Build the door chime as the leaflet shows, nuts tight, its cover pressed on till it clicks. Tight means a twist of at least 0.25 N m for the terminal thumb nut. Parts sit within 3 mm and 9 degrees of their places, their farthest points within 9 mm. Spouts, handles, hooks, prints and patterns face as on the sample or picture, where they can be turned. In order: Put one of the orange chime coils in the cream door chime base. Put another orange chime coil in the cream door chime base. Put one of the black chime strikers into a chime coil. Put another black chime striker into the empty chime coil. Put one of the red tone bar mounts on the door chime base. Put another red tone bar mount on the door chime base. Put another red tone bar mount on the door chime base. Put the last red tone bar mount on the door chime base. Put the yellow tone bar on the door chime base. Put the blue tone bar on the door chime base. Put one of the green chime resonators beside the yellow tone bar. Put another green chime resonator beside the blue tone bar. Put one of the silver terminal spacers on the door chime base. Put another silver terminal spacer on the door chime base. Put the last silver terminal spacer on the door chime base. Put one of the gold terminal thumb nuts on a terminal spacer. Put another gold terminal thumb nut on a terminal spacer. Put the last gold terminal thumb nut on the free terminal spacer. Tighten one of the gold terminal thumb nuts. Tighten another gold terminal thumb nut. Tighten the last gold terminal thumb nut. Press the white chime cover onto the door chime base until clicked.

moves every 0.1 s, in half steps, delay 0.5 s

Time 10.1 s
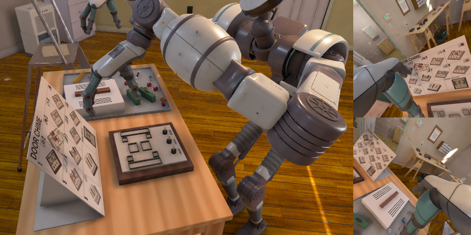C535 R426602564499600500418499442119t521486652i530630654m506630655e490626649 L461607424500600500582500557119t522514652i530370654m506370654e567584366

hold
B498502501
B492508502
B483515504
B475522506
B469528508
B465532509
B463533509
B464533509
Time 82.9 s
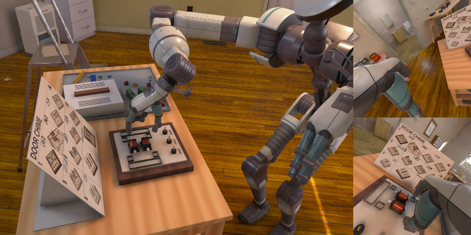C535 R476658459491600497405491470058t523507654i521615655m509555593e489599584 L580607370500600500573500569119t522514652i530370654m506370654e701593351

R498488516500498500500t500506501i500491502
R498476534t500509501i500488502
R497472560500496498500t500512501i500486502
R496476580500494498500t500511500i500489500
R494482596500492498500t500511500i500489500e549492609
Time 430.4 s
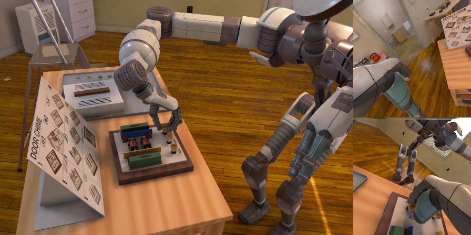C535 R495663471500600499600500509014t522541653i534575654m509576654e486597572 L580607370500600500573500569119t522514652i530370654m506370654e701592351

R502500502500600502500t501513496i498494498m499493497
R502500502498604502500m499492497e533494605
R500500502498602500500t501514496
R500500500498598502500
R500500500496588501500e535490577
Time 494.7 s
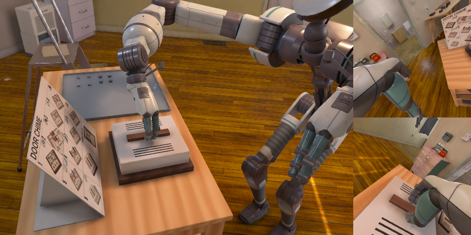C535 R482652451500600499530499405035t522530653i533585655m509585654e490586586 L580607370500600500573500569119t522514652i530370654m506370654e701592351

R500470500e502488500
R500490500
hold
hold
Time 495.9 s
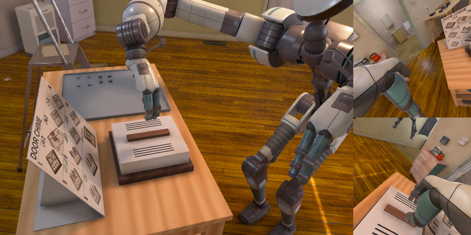C535 R482632451500600499530499405035t522530653i533585655m509585654e492579586 L580607370500600500573500569119t522514652i530370654m506370654e701592351

hold
hold
hold
hold
hold
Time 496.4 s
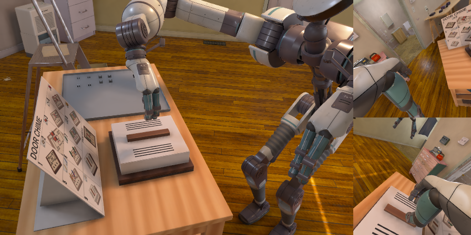C535 R482632451500600499530499405035t522530653i533585655m509585654e492579586 L580607370500600500573500569119t522514652i530370654m506370654e701592351

done
